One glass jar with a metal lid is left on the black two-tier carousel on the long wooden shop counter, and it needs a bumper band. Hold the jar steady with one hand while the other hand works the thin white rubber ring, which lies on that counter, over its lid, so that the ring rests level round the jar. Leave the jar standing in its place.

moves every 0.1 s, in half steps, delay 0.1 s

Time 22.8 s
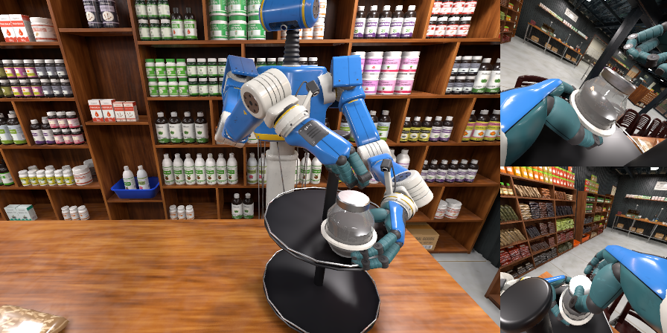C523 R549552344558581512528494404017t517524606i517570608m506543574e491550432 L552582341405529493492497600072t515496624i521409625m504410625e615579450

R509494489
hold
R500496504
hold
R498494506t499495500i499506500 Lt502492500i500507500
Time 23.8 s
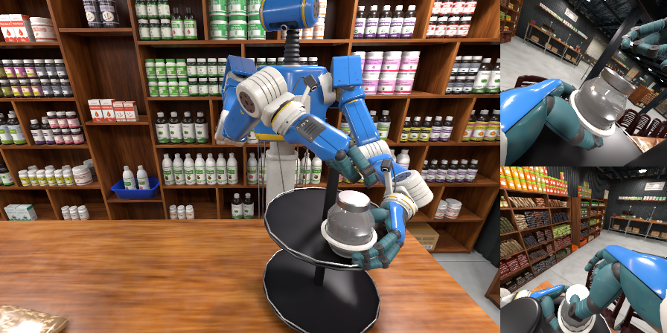C523 R548548341563577509524492403038t515511615i515584616m506543574e490549432 L552582341404529493492497600077t514499624i521406625m504408625e615579450

R411480507501500498500 Lt501513499i500487498m500487500
R406484507 L501496503i501490498m500492500
R418488505 L505498504t500502500i501496498
R449492503 L509498504
R483496504 L513496505i500501500
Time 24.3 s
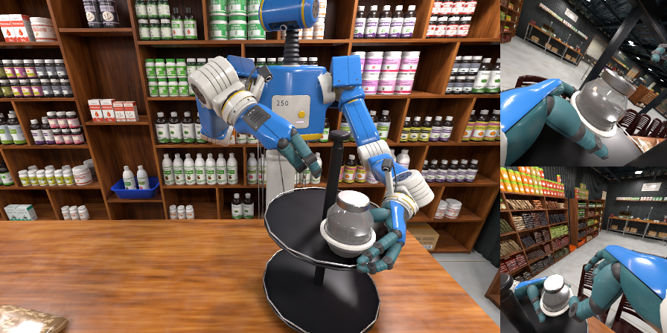C523 R526544342564576509523492403039t515509616i515584616m506543574e480548433 L552582342405529493492497600096t515512623i521393624m504395625e616579450

L528496505
L547496506i499500500
L565496510i500498499
L578492510
L586484512
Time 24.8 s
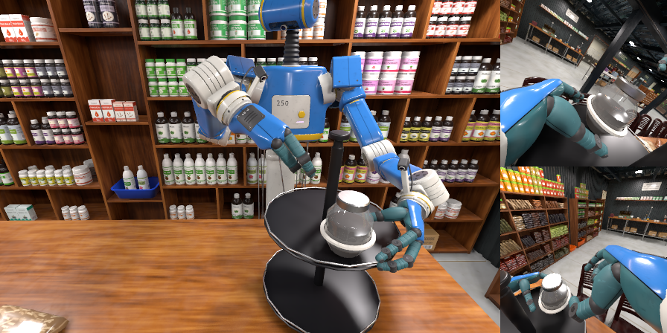C523 R526544342564577510524493403039t515509616i515584616m506543574e479548433 L564582342405529493492497600096t515511623i521398625m504395625e620580451

L588476512
L580472511
L562470508e537482500
L534478506e523484496
hold
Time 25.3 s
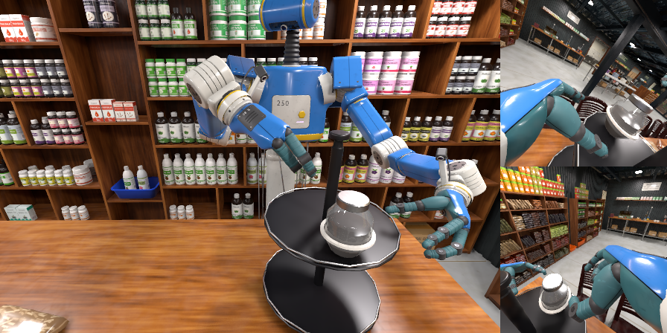C523 R526544342564577510524493403039t515509616i515584616m506543574e479548433 L584576344405529493492497600096t515511623i521399626m504395625e631578454

hold
hold
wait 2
L497496503
hold
hold
